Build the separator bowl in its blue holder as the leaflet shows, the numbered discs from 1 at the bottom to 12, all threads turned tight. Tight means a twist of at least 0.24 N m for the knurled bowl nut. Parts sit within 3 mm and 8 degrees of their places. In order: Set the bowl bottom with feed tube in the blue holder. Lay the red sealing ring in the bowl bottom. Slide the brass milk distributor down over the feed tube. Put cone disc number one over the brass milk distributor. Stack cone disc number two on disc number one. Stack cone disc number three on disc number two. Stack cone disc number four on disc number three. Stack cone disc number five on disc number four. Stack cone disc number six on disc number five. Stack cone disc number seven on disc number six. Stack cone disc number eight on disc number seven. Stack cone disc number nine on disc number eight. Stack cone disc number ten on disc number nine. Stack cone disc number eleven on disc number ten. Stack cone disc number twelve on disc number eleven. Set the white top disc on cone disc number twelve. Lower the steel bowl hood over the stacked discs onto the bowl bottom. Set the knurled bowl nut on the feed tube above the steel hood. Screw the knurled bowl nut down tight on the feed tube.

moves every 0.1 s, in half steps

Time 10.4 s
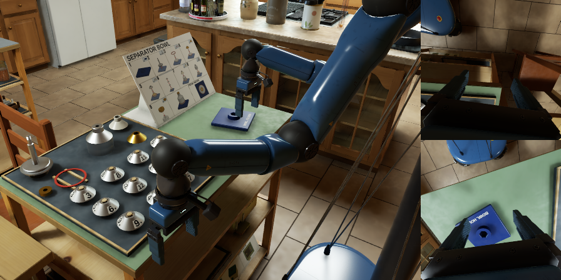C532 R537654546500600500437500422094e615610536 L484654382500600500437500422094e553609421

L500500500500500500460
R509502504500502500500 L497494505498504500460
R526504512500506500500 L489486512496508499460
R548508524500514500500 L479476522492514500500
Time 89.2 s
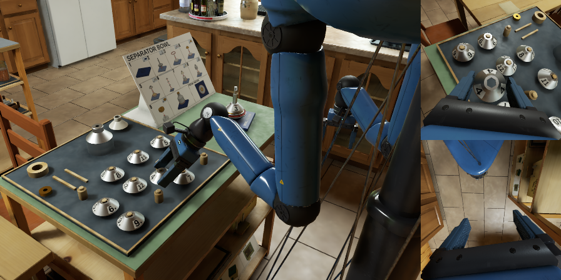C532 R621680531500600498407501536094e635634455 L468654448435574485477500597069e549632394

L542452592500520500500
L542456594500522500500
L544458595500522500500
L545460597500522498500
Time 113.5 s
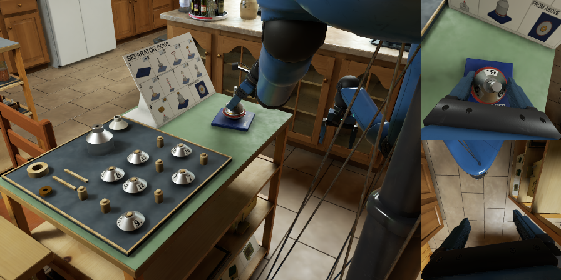C532 R621680531500600498407501536094e635634455 L524658569448583521537500593070e546604477

hold
hold
hold
hold
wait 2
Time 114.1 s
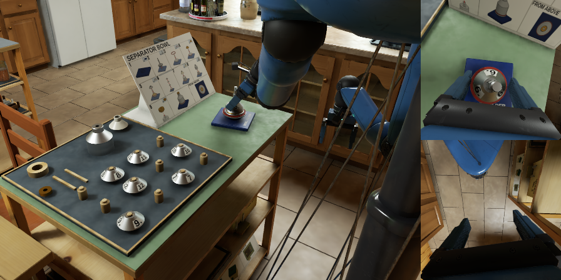C532 R621680531500600498407501536094e635634455 L524658569449583521537500593081e546604477

L509486496
L520468492
L532446484
L536434473500498500500
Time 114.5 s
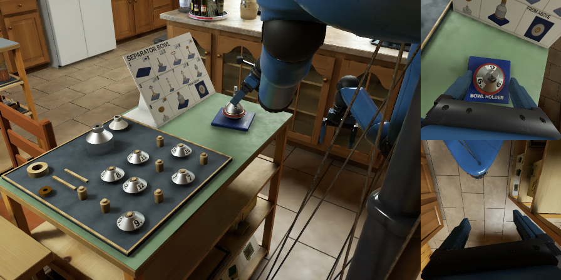C532 R621680531500600498407501536094e635634455 L529649566449583521537499593081e547605475

L527436450500496500500
L508446430500494502500
L481472414498492502500
L460498408498492500500
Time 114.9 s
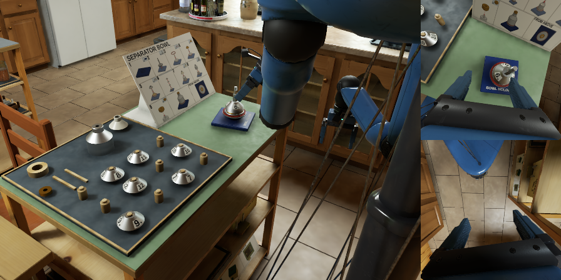C532 R621680531500600498407501536094e635634455 L529640550448583519533499594081e548614466

L448516408500492500500
L445520409500490502500
L447520411498490502500
L445520411498490502500
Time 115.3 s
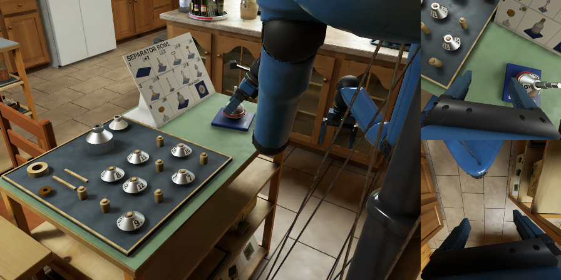C532 R621680531500600498407501536094e635634455 L518644531447583515527500596081e543624450

L447522411500490502500
L447520411500492500500
L447520411500492500500
L447520411498490502500
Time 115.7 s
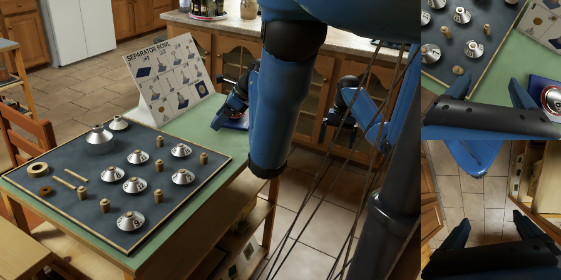C532 R621680531500600498407501536094e635634455 L506649511446583512520499598081e539631433

L446520413498490502500
L448520414500492500500
L449518412500492500500
L449518412500492502500
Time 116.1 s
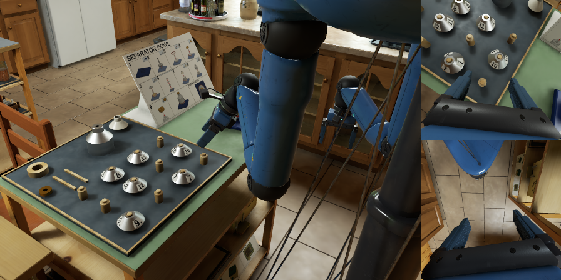C532 R621680531500600498407501536094e635634455 L495653491445583508514500599081e538634415

L449520412500492502500
L448520414500490500500
L449518418500490500500
L455516423498492502500
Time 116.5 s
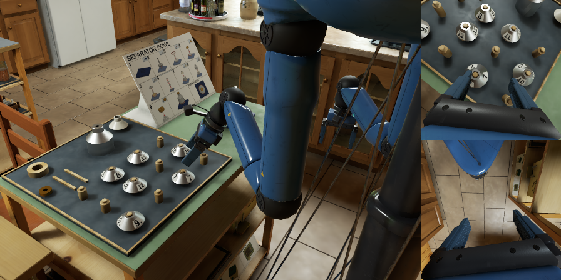C532 R621680531500600498407501536094e635634455 L484657473445583505508499600081e541634400

L467512442
L479508463500496502500
L488504481
L495502493
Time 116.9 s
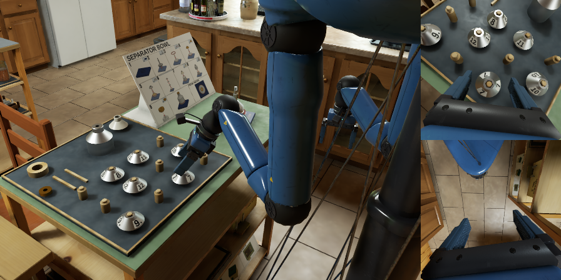C532 R621680531500600498407501536094e635634455 L480659465444583503505500600081e545633394

hold
hold
hold
L500512500
L500524500
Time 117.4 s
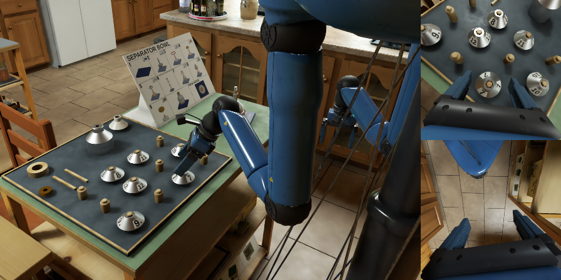C532 R621680531500600498407501536094e635634455 L480660465444583503505500600081e546633394

L498534500500500498500
L498540500
L500538500
L500530500
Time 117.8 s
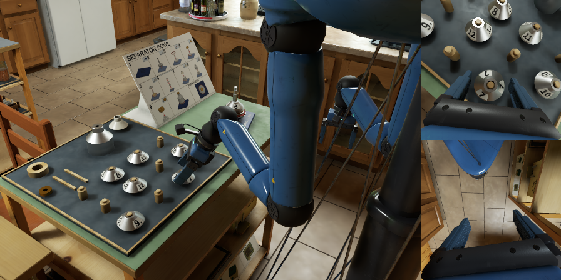C532 R621680531500600498407501536094e635634455 L479668465444583503505500600081e546632393

L500516498
hold
hold
L500498500500502500481
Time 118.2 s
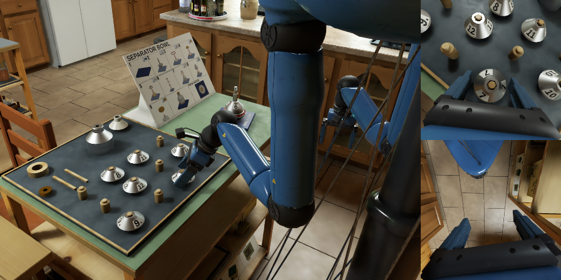C532 R621680531500600498407501536094e635634455 L479670465444583503505500600081e547632392

hold
L500500500
hold
hold
